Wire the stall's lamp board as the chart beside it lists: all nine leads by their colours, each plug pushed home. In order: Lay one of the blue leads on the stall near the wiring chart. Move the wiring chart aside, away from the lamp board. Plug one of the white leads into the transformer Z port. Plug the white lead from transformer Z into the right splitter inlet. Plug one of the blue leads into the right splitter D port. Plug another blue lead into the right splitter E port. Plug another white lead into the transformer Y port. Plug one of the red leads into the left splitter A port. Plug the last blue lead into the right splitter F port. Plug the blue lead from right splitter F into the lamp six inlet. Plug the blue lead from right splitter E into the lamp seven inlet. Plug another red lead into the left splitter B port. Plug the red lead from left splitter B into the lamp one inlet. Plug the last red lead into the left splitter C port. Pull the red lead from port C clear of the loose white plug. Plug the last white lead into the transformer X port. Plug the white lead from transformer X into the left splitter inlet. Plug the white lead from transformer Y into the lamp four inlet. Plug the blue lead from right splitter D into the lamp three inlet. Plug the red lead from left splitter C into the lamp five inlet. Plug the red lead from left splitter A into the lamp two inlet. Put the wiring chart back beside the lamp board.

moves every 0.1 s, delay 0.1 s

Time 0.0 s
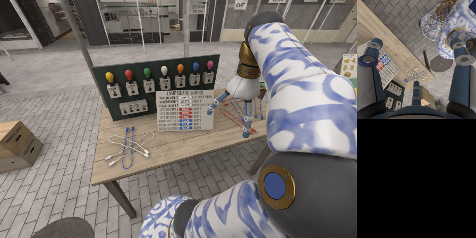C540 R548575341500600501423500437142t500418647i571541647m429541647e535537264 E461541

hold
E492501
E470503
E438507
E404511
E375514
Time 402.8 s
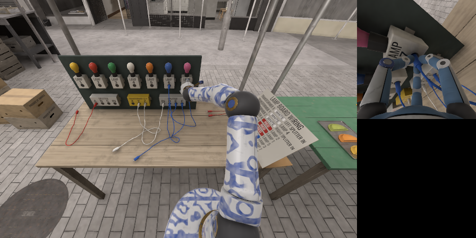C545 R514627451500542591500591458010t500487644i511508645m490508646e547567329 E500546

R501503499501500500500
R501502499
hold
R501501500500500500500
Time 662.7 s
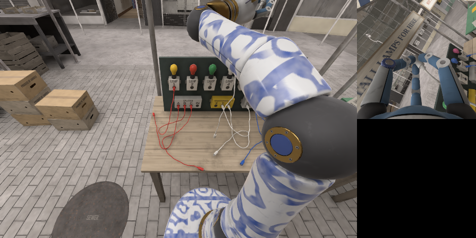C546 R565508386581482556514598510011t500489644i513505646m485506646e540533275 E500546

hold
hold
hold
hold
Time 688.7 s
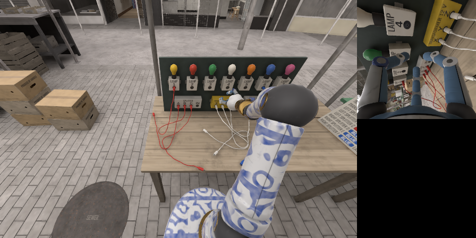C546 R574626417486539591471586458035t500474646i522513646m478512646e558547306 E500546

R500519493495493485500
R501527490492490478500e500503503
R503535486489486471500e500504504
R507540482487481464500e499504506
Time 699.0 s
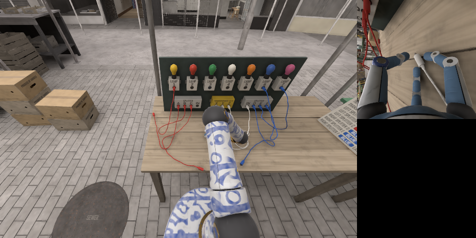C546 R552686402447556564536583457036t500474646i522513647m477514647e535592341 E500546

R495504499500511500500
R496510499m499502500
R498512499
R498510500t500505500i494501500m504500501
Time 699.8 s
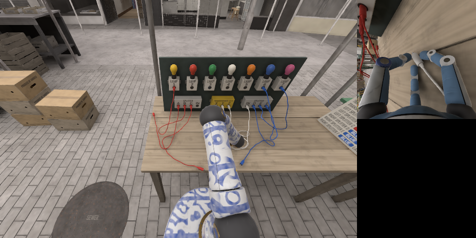C546 R551688402454556569532583454024t500480646i520504645m481504645e532591341 E500546

Rt500505500i494504501m505504501
Rt500505500i494504501m505504501
Rt500505500i494504501m505504501
Rt500499500i498506501m505503501
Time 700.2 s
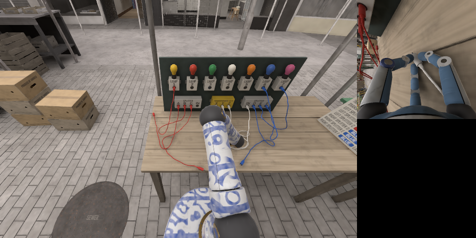C546 R551688402454556569532583454014t500485647i516502646m486503646e532591341 E500546

Rt500499500m505503501
Rt500504498i495503499m504503499
Rt500507497i492502498m505502498
R499499501
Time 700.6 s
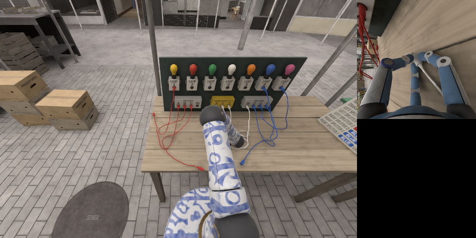C546 R551688402454556569532583454013t500486647i515502646m487502646e532591341 E500546

R499491501
R499480501t500504499m505500498
R500468500i494499497m506499497
R500461500m507499497
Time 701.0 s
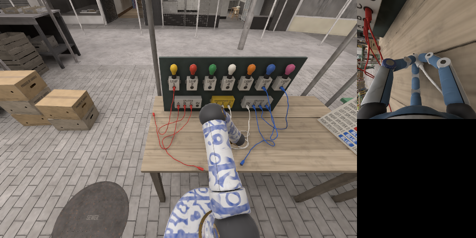C546 R551681402454556569532583454011t500490645i514505646m486505646e531585338 E500546

R500458501i494498497
R500459501
R500459501e493473484
R500468501
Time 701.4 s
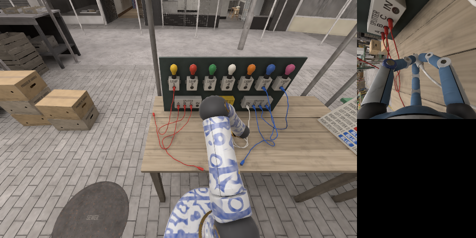C546 R551664402454556569531583454011t500490645i515505646m487505646e529572332 E500546

R499484500
R500496500m507498497
hold
Ri493498497
R506508502
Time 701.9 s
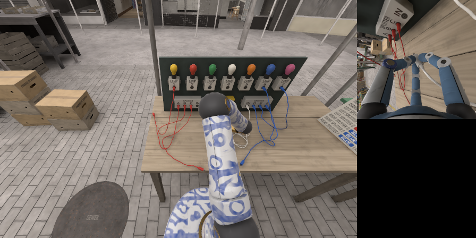C546 R551660402454556569531583454011t500490645i515505646m487505646e528570330 E500546

R515521507
R522532511
R524536512
R524535511
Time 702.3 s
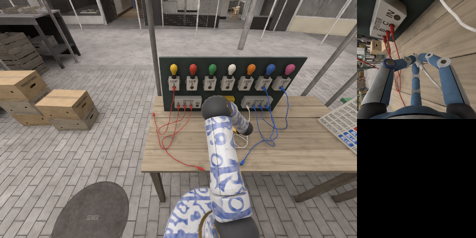C546 R559671406453556568532583454011t500490645i514505646m487505646e535581337 E500546

R524535511
R519531509
R510525504500501500500
R503518500i493497497
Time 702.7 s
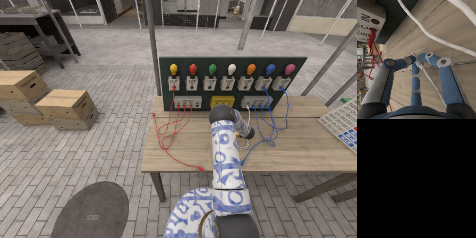C546 R566683409453556568531583454011t500490645i514505646m487505646e542593341 E500546

R500512499
R500507500t500501500i497499499m504499499
Rt500501500i500501500m500500501
Rt500499500i501501500m499501500
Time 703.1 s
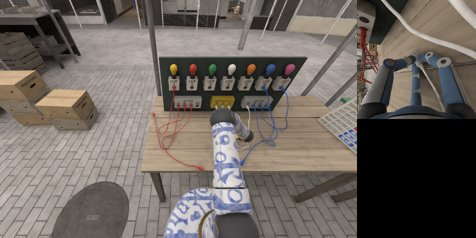C546 R566687410453556569531583453011t500490646i515505646m486505647e543595342 E500546

Rt500498500i501501500m499501500
Rt500497500i502501500m498501499
Rt500496500i502501500m498502499
Rt500489500i507505500m493505500
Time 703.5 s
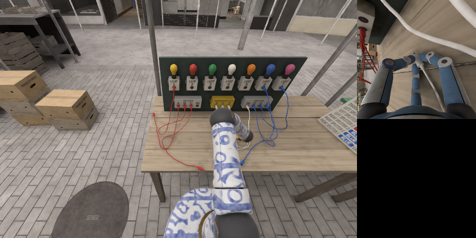C546 R566687410454556569531583453015t500487646i517506646m484506646e543595342 E500546

Rt500488500i506506500m493506500
Rt500491501
Ri503505501m496505501
Ri503506501
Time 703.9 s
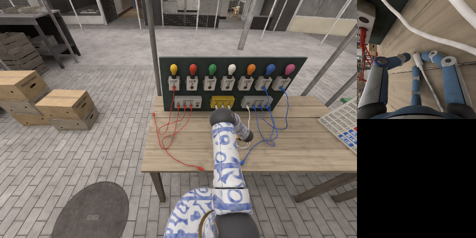C546 R566687410454556569531583454031t500476646i521509646m479510645e543595342 E500546

Rt500499500m497505501
Ri503507502m497505502
R500499499m497506502
Ri503507502m497506502
R500500500
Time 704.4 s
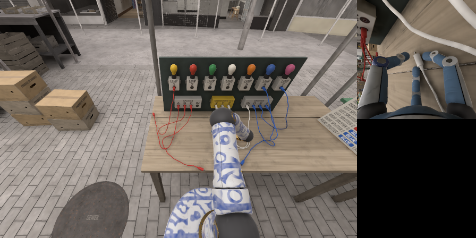C546 R566686410454556569531583454035t500474646i522512646m478512646e543595342 E500546

Ri502506501m497504501
hold
hold
R499501500500507500500
R497501500500514500500i503505501
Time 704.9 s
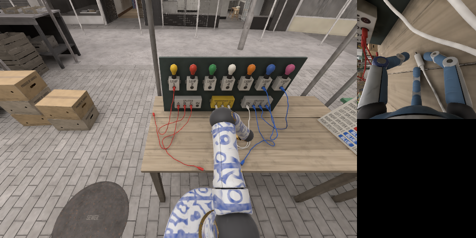C546 R566686410456556570529583453036t500474646i522513646m477514647e542594342 E500546

R494501500500517500500
R494502499499516500500
R496507499499510500500m499502501
R498512499i500504501
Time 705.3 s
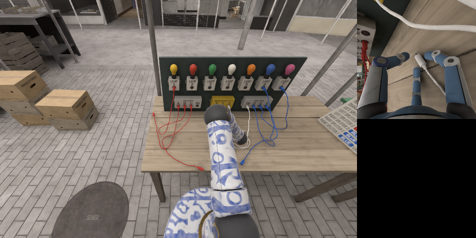C546 R565686410471555578519583448037t500474646i525512647m477513647e536590341 E500546

R499512500t500502500i497503501m501501501
R499509501499501500500t500505500i495502501m505501501
R498508502i494503501m506502501
Rt500505500i494504501m506503501
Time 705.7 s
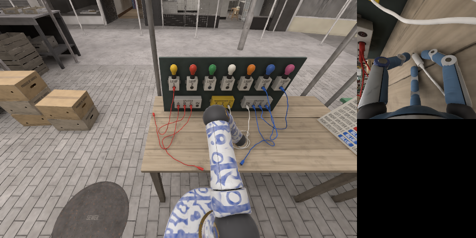C546 R565688410472556578519583448027t500478646i522505646m480505646e535591341 E500546

Rt500505500i494504501m506503501
Rt500505500i494504501m506503501
Rt500505500i494504501m506503501
Rt500505500i494504501m506503501
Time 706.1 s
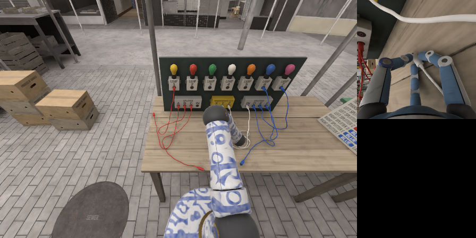C546 R565688410472556578519583448016t500484646i516502646m485503646e535591341 E500546

Rt500505500i494504501m506503501
Rt500502499i496504499m504503499
R499502501t500504497i493503497m507502497
R499496501
R499486501t500503498i494502498m506501498e494491497
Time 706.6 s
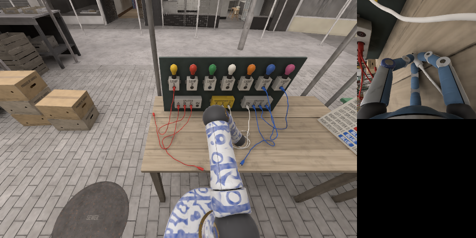C546 R565688410472556578519583447012t500487645i515504646m487504646e535590340 E500546

R500473500i494501498
R500463500
R500460500
R500459501
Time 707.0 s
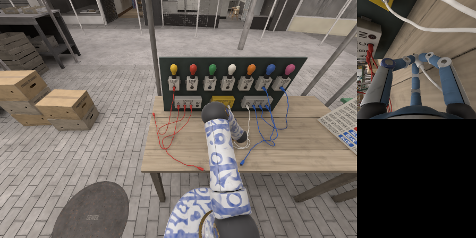C546 R565677410472556578519583447012t500488645i515506646m487505646e532580337 E500546

R499459501
R500461501
R500476500
R500491500
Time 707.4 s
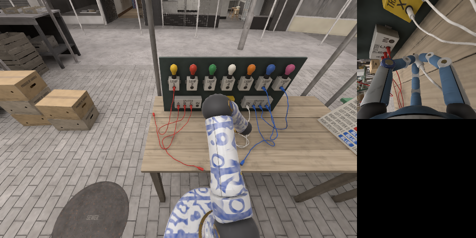C546 R565660410472556578519583447012t500488645i515506646m487505646e531570331 E500546

hold
hold
R500500501
R498501507501501498500
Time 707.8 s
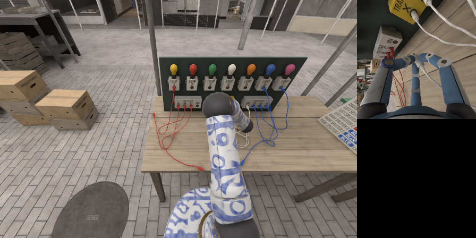C546 R565660410472556578519583447012t500488645i515506646m487505646e531570331 E500546

R491504520502504495500
R480506535504508491500e467514503
R468508544505512487500
R457508541505514484500
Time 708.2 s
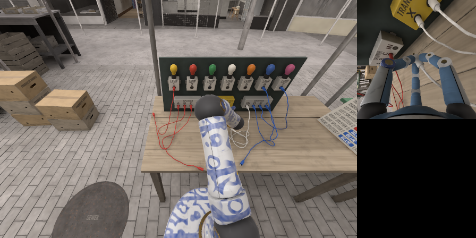C546 R558662423486555582523583449012t500488645i515506646m487505646e520575332 E500546

R452508529504514484500e440519488
R453508516503513486500e443519484
R459508507502510489500e449520483
R469507502501507492500e461519486
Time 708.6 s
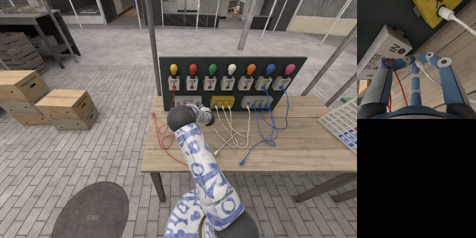C546 R538665432511552585531580448012t500488645i515506646m487505646e498582326 E500546

R482504500501504496500
hold
hold
hold
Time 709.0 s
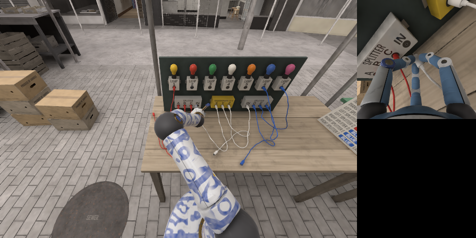C546 R536666432515551585531579447012t500488645i515506646m487505646e492585324 E500546

hold
R500498508t500502499i492498497m508499496
R499497515499499499500t500503499i490497496m510497495
R499497519t500503499
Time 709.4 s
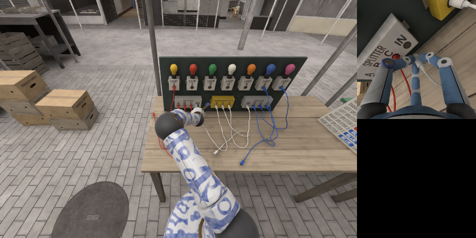C546 R536665435515551585531579447011t500489644i515506646m487504646e494585325 E500546

R499496517499499500500t500503499
R499497511
hold
hold
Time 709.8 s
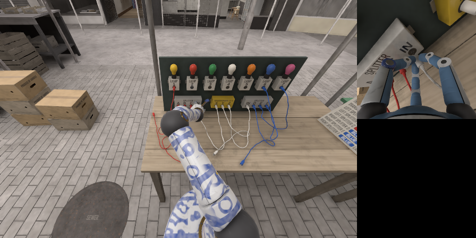C546 R535665440514552584532578447010t500490644i515506646m487504646e497585327 E500546

hold
hold
R501499502500499500500
R501500504501498500500
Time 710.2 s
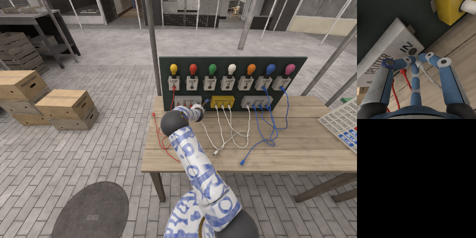C546 R535664440514552585532578447010t500490644i515506646m487504646e498585328 E500546

R501500505i489497496m510498496
R501500505i489497495
R500499504
R500499504
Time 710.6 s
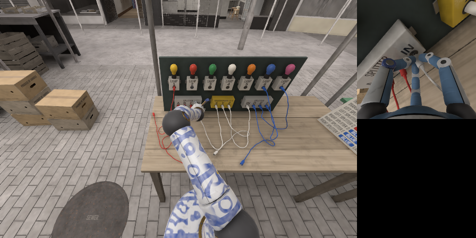C546 R535664442513551585533579448010t500490644i514506646m487505646e499586329 E500546

Rm511498495
Rt500501499m510498495
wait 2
Rt500503499i488495494m513496494
R500499502i487495494
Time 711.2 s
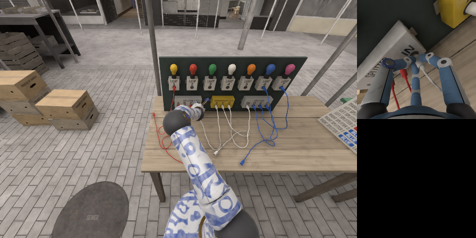C546 R535664442513551585533579448010t500490644i514506646m487505646e499586329 E500546

R499499503
R499499504
R500500505
R500500505
